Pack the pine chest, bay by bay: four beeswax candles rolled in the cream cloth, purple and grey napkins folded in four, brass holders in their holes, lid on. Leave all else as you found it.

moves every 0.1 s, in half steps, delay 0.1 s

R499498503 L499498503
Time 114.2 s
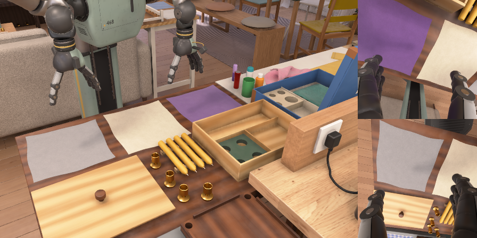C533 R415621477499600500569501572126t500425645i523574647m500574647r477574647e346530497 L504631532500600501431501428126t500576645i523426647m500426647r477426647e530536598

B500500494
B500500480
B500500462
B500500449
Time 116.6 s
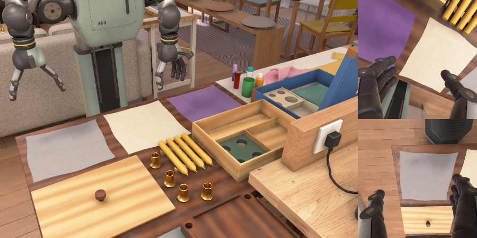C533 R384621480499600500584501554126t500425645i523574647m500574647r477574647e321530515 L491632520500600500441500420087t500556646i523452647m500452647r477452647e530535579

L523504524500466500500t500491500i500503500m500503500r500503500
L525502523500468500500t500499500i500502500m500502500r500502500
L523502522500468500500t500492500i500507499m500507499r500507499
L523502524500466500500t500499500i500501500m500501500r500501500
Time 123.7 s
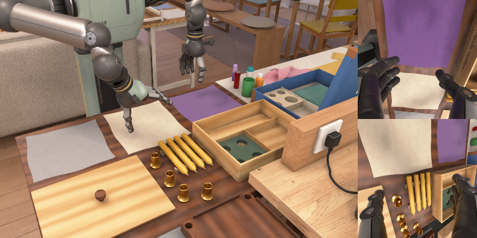C533 R473635466538586533576450541126t500425645i523574647m500574647r477574647e379560481 L514636541500600500550500413070t500545645i523458647m500458647r477458647e548541603

R507478470482502509500e533464512
R503478476486502507500e526470511
R502480481488502504500e525476510
R502484486492500502500e517486507
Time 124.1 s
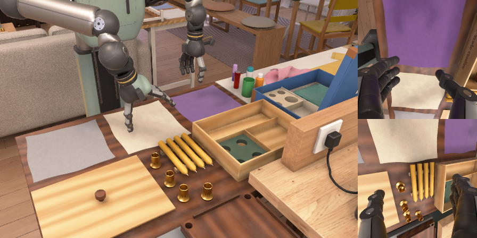C533 R475630460533592522580460545126t500425645i523574647m500574647r477574647e386552483 L514636541500600500550500413070t500545645i523458647m500458647r477458647e548541603

R500488491495500503500e516490505
Re511496504
R498498501
hold
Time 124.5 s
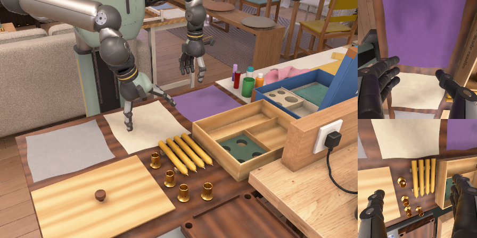C533 R475629458532593519580463546126t500425645i523574647m500574647r477574647e387549485 L514636541500600500550500413070t500545645i523458647m500458647r477458647e548541603

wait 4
R497498504
hold
hold
hold
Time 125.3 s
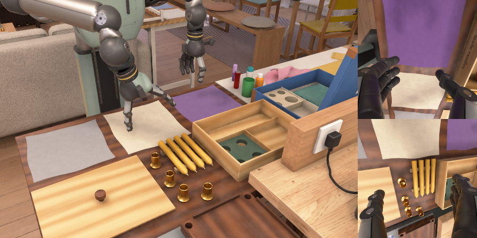C533 R475629458532593519580463546126t500425645i523574647m500574647r477574647e387549485 L514636541500600500550500413070t500545645i523458647m500458647r477458647e548541603

Rt500503500i500497500m500497500r500497500
Rt500507500i500493500m500493500r500493500
Rt500510500i500490500m500490500r500490500
Rt500511500i500490500m500490500r500490500
R499498503t500509500i500490500m500490500r500490500
Rt500507500i500489500m500489500r500489500
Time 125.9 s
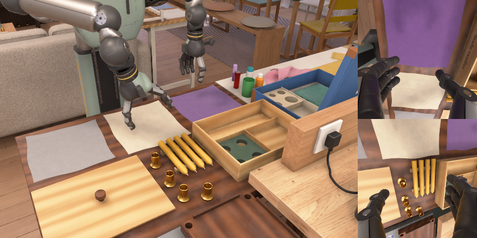C533 R475629458532593519580463546109t500436646i523562647m500562647r477562647e387549485 L514636541500600500550500413070t500545645i523458647m500458647r477458647e548541603

Rt500506500i500489500m500489500r500489500
Rt500506499i500489499m500489499r500489499
Rt500507499i500489499m500489499r500489499
Rt500507499i500489500m500489500r500489500
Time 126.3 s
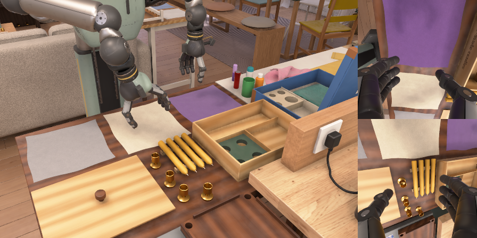C533 R475629458532593519580463546089t500443646i523549647m500549647r477549647e387549485 L514636541500600500550500413070t500545645i523458647m500458647r477458647e548541603

Rt500508499i500489500m500489500r500489500
Rt500509499i500488500m500488500r500488500
Rt500510500i500488500m500488500r500488500
Rt500511500i500488500m500488500r500488500
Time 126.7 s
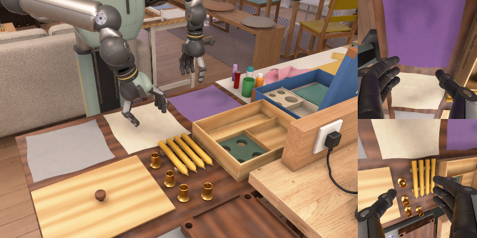C533 R475629458532593519580463546067t500451645i523536646m500536646r477536646e387549485 L514636541500600500550500413070t500545645i523458647m500458647r477458647e548541603

Rt500511500i500489500m500489500r500489500
Rt500511500i500495500m500495500r500495500
Rt500511500i500495500m500495500r500495500
Rt500512500
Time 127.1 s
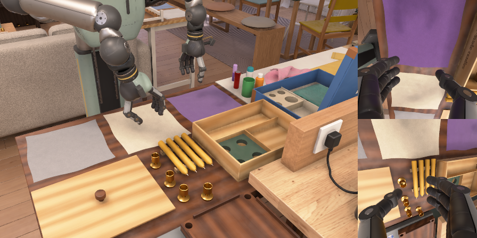C533 R475629458532593519580463546045t500463645i523526646m500526646r477526646e387549485 L514636541500600500550500413070t500545645i523458647m500458647r477458647e548541603

Rt500508500i500500501m500500501r500500501
Rt500505499i500496499m500496499r500496499
Rt500501500i500499500m500499500r500499500
Rt500503500
Rt500503500i500499500m500499500r500499500
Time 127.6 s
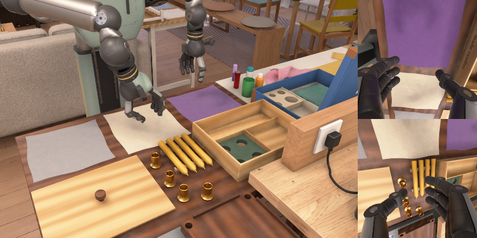C533 R475629458532593519580463546033t500472644i523522646m500522646r477522646e387549485 L514636541500600500550500413070t500545645i523458647m500458647r477458647e548541603

Rt500512497i500494498m500494498r500494498
Rt500501500i500501500m500501500r500501500
Rt500503500i500499500m500499500r500499500
Rt500497501i500503501m500503501r500503501
R500500500t500498501
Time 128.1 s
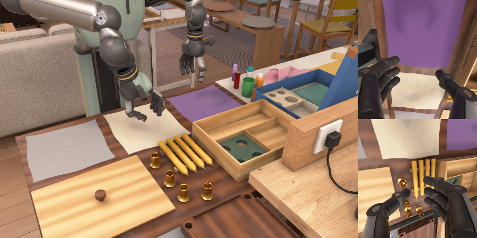C533 R475629458532593519580463546027t500477644i523521646m500521646r477521646e387549485 L514636541500600500550500413070t500545645i523458647m500458647r477458647e548541603

R502504499
R506506499
R507508496i500501500m500501500r500501500
R509510495
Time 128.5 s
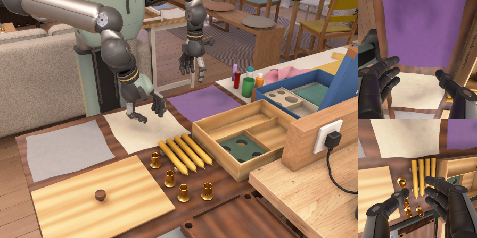C533 R476630457532593519580462546029t500475645i523522646m500522646r477522646e389549485 L514636541500600500550500413070t500545645i523458647m500458647r477458647e548541603

R511512495
R512514494
R512514494
R512514494497502499500
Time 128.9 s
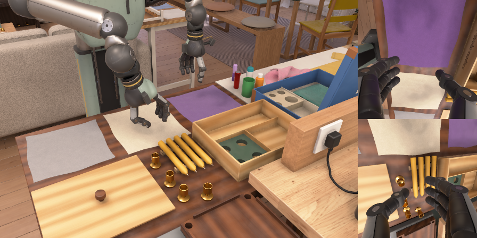C533 R479633455532593520580462546030t500475645i523523646m500523646r477523646e392551485 L514636541500600500550500413070t500545645i523458647m500458647r477458647e548541603

R512516494
R512516494
R513516491
R513516491
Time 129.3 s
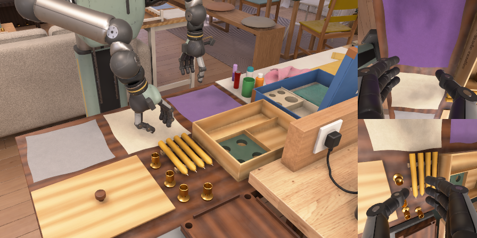C533 R482637453532593518581463546030t500475645i523523646m500523646r477523646e396554485 L514636541500600500550500413070t500545645i523458647m500458647r477458647e548541603

R514514493
R512514494
R512516494
R512516492
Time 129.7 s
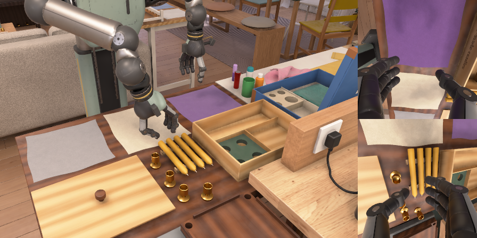C533 R485641451532593518581463546030t500475645i523523646m500523646r477523646e402557486 L514636541500600500550500413070t500545645i523458647m500458647r477458647e548541603

R512514494
R512516494
R512516494
R512516494500502500500
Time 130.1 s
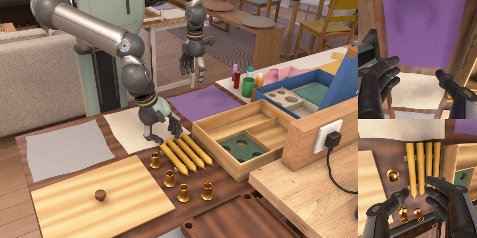C533 R488644449532593519581463546030t500475645i523523646m500523646r477523646e407560487 L514636541500600500550500413070t500545645i523458647m500458647r477458647e548541603

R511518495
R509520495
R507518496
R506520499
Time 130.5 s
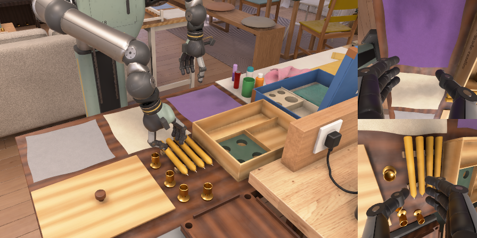C533 R491648448532593518581463545030t500475645i523523646m500523646r477523646e413564489 L514636541500600500550500413070t500545645i523458647m500458647r477458647e548541603

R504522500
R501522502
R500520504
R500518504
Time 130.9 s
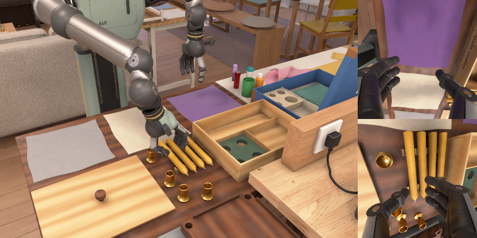C533 R493653447532593518581463545030t500475645i523523646m500523646r477523646e416568490 L514636541500600500550500413070t500545645i523458647m500458647r477458647e548541603

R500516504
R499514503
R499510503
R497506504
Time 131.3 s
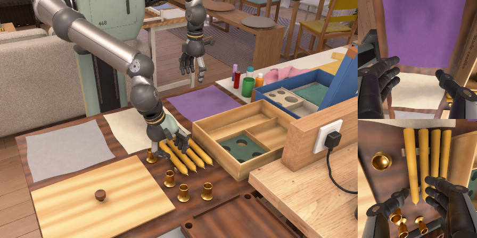C533 R493657447532593518581463545030t500475645i523523646m500523646r477523646e417571490 L514636541500600500550500413070t500545645i523458647m500458647r477458647e548541603

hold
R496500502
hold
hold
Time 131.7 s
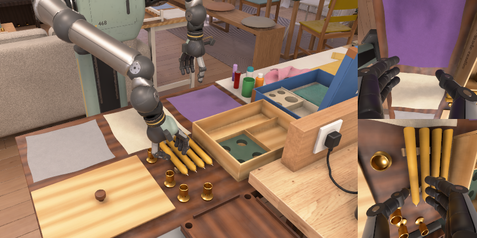C533 R493658447532593518581463545030t500475645i523523646m500523646r477523646e417572490 L514636541500600500550500413070t500545645i523458647m500458647r477458647e548541603

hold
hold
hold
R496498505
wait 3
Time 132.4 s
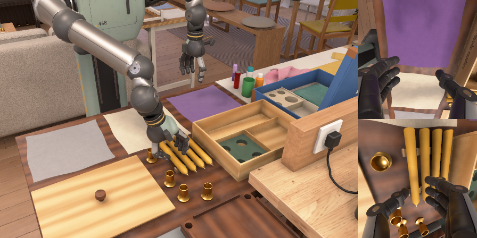C533 R493659447532593518581463545030t500475645i523523646m500523646r477523646e417571490 L514636541500600500550500413070t500545645i523458647m500458647r477458647e548541603

hold
R496500505
R496504505
R496508505
R496512505
R496516506
